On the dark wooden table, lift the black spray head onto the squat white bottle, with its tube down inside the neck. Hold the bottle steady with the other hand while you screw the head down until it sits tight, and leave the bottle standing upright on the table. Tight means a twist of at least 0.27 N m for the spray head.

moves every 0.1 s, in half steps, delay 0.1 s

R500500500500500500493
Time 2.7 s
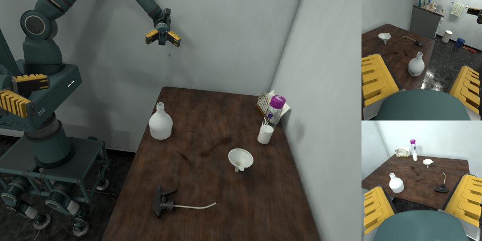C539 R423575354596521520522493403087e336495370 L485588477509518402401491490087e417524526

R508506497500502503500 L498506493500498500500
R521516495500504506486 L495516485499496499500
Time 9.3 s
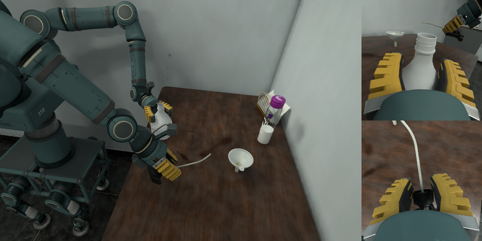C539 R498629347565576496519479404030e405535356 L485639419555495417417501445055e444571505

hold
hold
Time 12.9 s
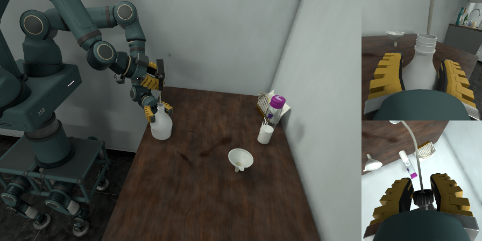C539 R485596414582550529488465593030e394510427 L485639419555495417417501445056e444571505

hold
hold
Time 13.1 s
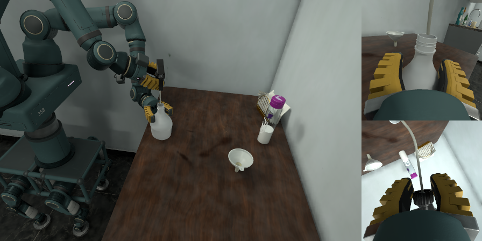C539 R485596414582550529488465593030e394510427 L485639419555495417417501445056e444571505

R501504499
R503512497500498500500
R504522498500494500500
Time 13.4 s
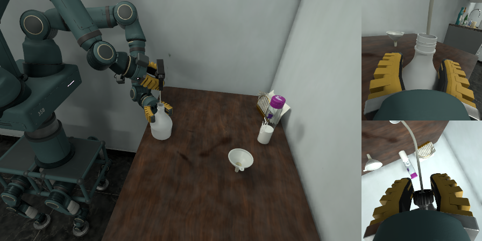C539 R485596414582550529488465593030e395511427 L485639419555495417417501445056e444571505

R504532501496488499500
R504542501491480498500
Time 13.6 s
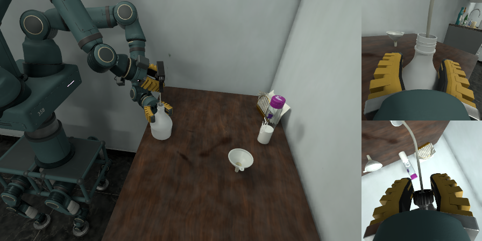C539 R485599414581550531485466593030e397513427 L485639419555495417417501445056e444571505

R503544506486476498500
R502540510480476495500
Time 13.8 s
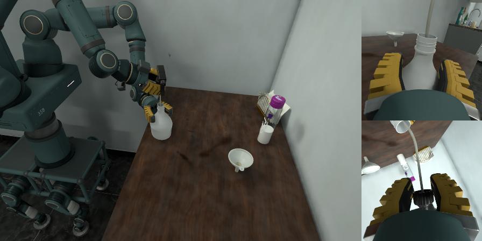C539 R485604414579550536477470593030e401516428 L485639419555495417417501445056e444571505

R501540514477476493500
R499540513478476491500
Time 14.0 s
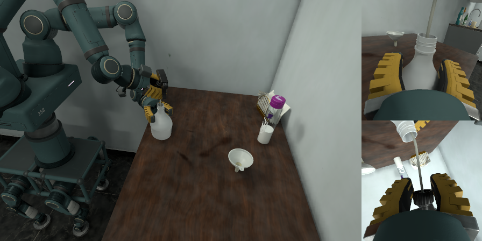C539 R485608416576552539468478592030e404520430 L485639419555495417417501445056e444571505

R498540511478476491500
R496540510478478491500 L500514500
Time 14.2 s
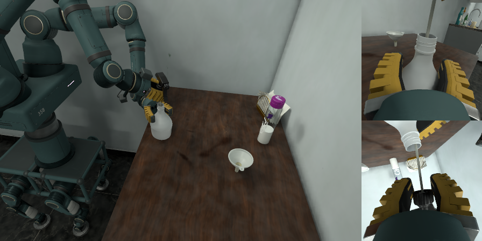C539 R485612417575552541459487590030e406524432 L485639419555495417417501445056e444571505

R498530509484484491500
R500520506490488493500
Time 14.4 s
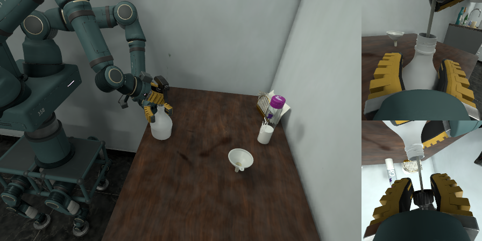C539 R484616418573553543452496588030e408527435 L485639419555495417417501445056e444571505

R501512501
hold
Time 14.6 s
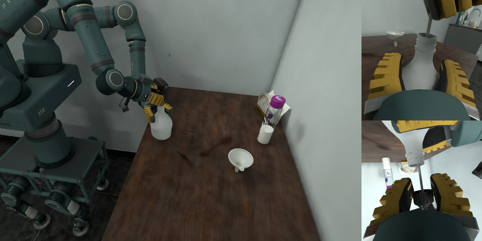C539 R484618419573553544449499586030e409528435 L485639419555495417417501445056e444571505

hold
hold
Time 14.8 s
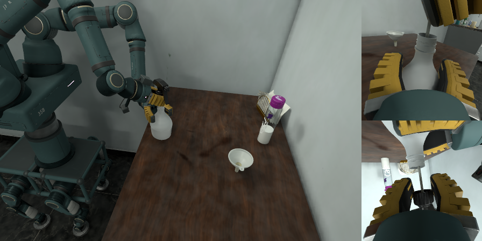C539 R484618419573553544448499586030e409528435 L485639419555495417417501445056e444571505

R501506499
R503512497
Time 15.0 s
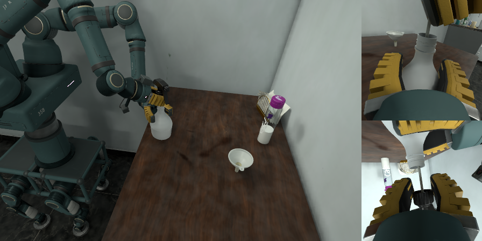C539 R484618419573553544448499586030e409529435 L485639419555495417417501445056e444571505

R503518497
R503522497 L500514500500500503492
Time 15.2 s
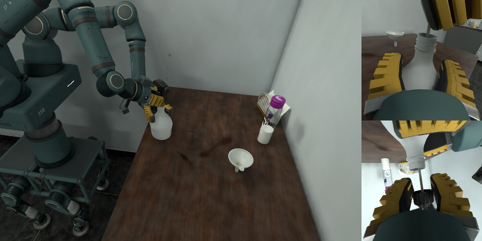C539 R484620419573553544448499586030e410530435 L485639419555495417417501445056e444571505

R501520499
R501514499
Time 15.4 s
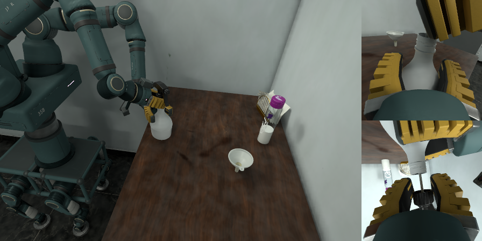C539 R484622418573553544448499586030e411531435 L485639419555495417417501445056e444572505

hold
hold
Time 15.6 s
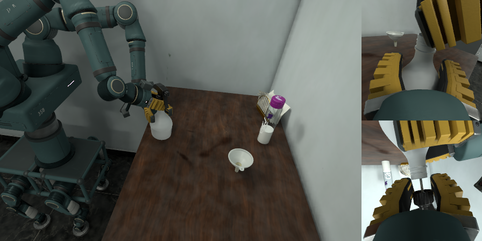C539 R484623418573553544449499586030e412532435 L485639419555495417417501445056e444572505

hold
hold
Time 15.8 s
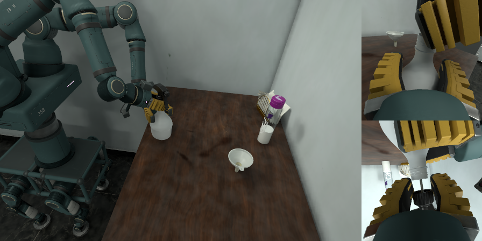C539 R484623418573553544449499586030e412532435 L485639419555495417417501445057e444572505

hold
R503506500
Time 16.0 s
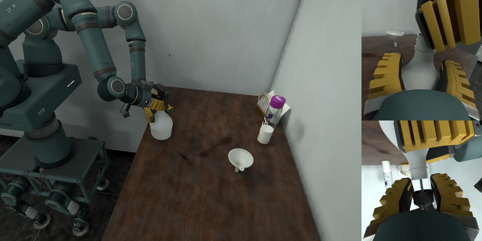C539 R484623418573553544449499586030e412532435 L485639419555495417417500445057e444572505

R503512500
R501518499
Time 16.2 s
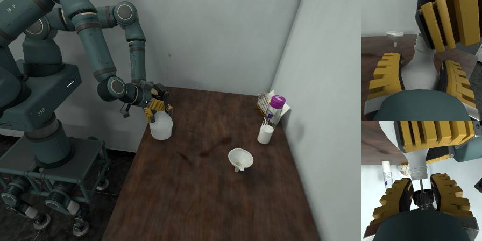C539 R484624419573553544449499586030e412533435 L485639419555495417417500445058e444572505

R503522497
R503520497
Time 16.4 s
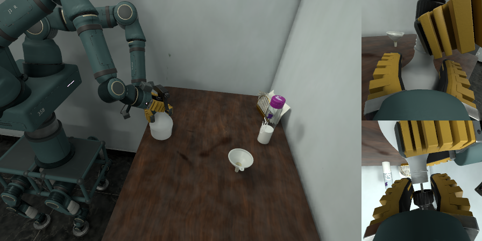C539 R484626418573553544449499586030e413534435 L485639419555495417417500445058e444571505

R501516499
R503510500
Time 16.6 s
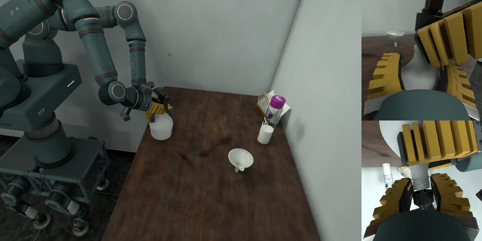C539 R484627418573553544448499586030e414536435 L485639419555495417417500445058e444571505

R503508500
R503506500499500501500
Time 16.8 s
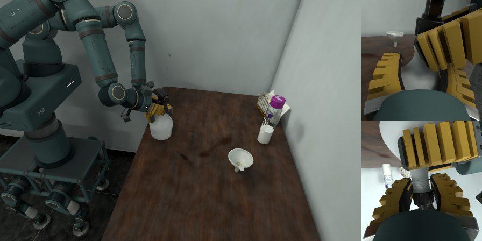C539 R484628418573552544448499586030e414536435 L485638419555495417417500445058e444571505

R501506499
hold
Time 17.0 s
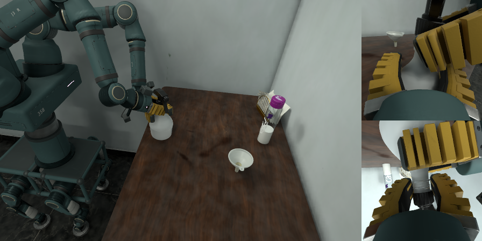C539 R484628418573553544449500586030e414536435 L485638419555495417417500445059e444571505

hold
R504506498
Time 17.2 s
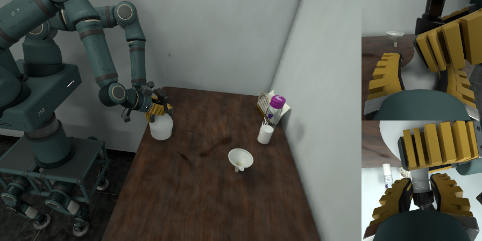C539 R484628418573553544448500586030e414536435 L485638419555495417417500445059e444571505

R506506497
hold
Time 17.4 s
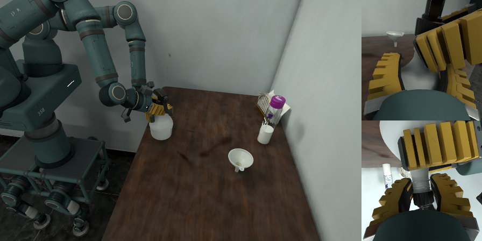C539 R485629418572553544448500586030e414536435 L485638419555495417417500445059e444571505

hold
R504502498
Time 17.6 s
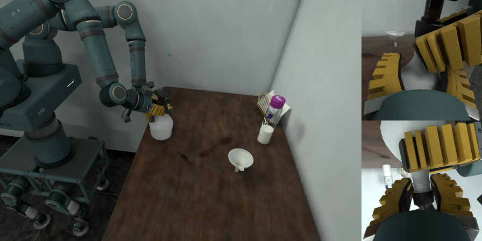C539 R485629418572553544448500586030e414536435 L485638419555495417417500445059e444571505

R504506498
R503510500
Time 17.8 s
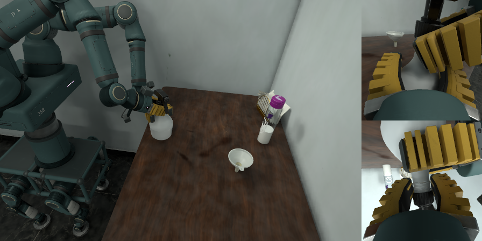C539 R485629418572553544448500586030e415537435 L485638419555495417417500445059e444571505

R503512500
R501510499
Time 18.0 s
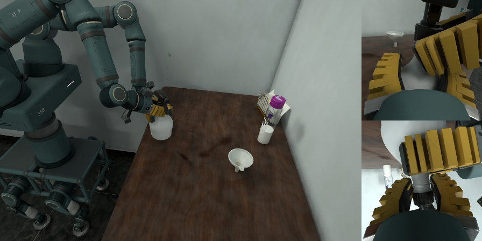C539 R485630418572553544449500586030e415537435 L485638419555495417417500445059e444571505

R501508499
hold
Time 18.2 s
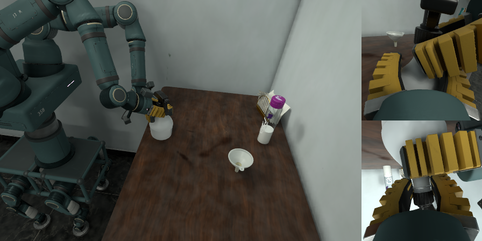C539 R485631418572553544449499586030e415538435 L485638419555495417417500445059e444571505

hold
R503502500500500500510
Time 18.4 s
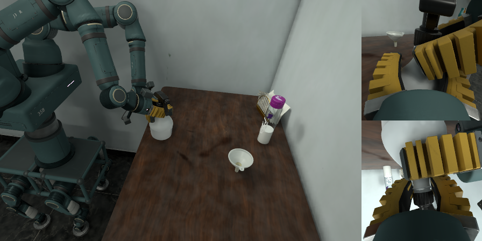C539 R485631418573553544449499586030e415538435 L485638419555495417417500445059e444571505

R503502500500500500506
hold
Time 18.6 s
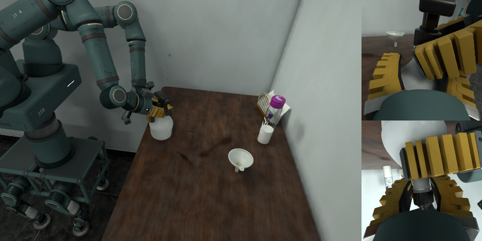C539 R485631418573553544449500586034e415538435 L485638419555495417417500445059e444571505

hold
hold
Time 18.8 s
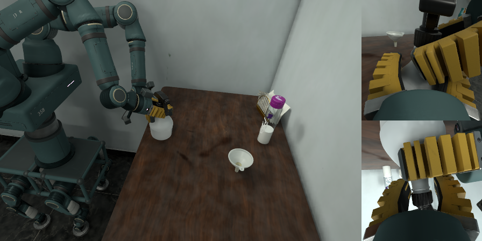C539 R485631418573553544448500586037e415538435 L485638419555495417417500445059e444571505

hold
hold
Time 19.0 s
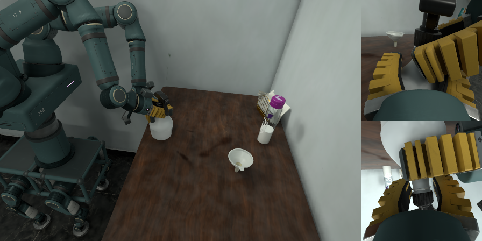C539 R485631418573553544448500586037e415538435 L485638419555495417417500445059e444571505

R500504497
R498506496
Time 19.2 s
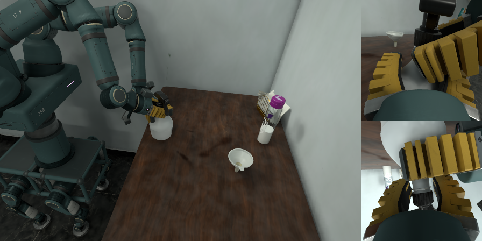C539 R484631418573553544448500586037e415538435 L485638419555495417417500445059e444571505

R495508493
R491504492
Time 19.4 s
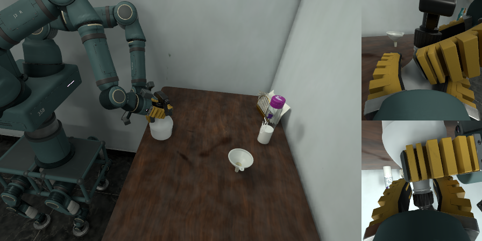C539 R484632418573553544449500586037e416539435 L485638419555495417417500445059e444571505

R485496489
R481490488
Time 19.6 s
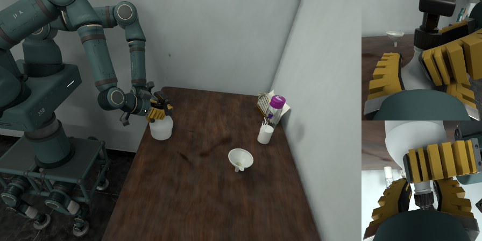C539 R482631416573553544449500586037e415538435 L485638419555495417417500445059e444571505

R480488487
R484488488
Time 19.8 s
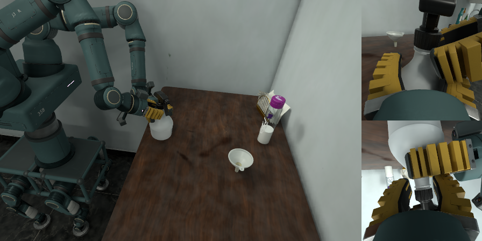C539 R480630415573553544449500586037e415536434 L485638419555495417417500445059e444571505

R493494493
hold
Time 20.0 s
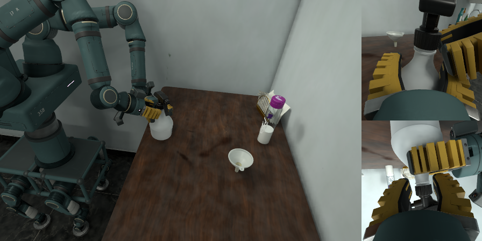C539 R478629414573553544449500586037e414535434 L485638419555495417417500445059e444571505

hold
R496496496
R487486491497498503506
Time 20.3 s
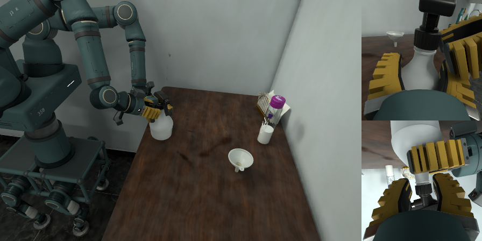C539 R478629414573553544448500586037e414534434 L485638419555495417417500445059e444571505

R478466485485494513500
R474448481473488524500
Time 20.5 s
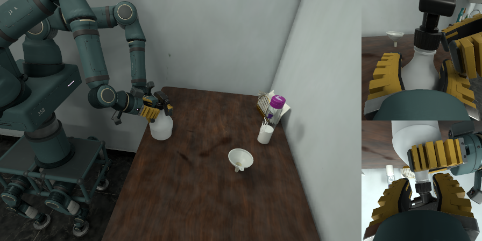C539 R476626413571556543448500585037e411530434 L485638419555495417417500445059e444571505

R483438489459474527500e440442524
R500434497447458525500e445462536
